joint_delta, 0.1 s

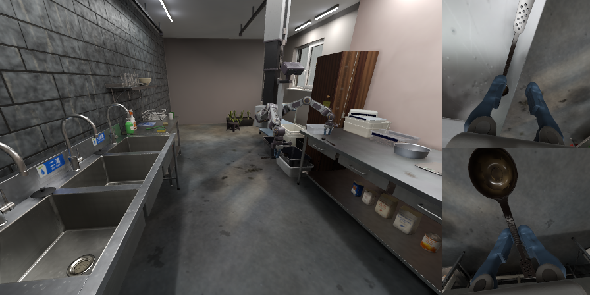R joints 126 32 -38 61 -26 -57 -80, 394 -552 903, 0 -1 -100, 82 -57 0, 7. L joints 125 16 -3 71 10 -53 -63, 486 352 889, 0 0 -100, -65 -76 1, 28. Torso joints 415. Base. Camera 913 -1657 1408, -65 67 -36, 72 69 -1

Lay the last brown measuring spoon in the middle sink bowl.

R500500500500500500500498 L451516486459474512466500 B500500500
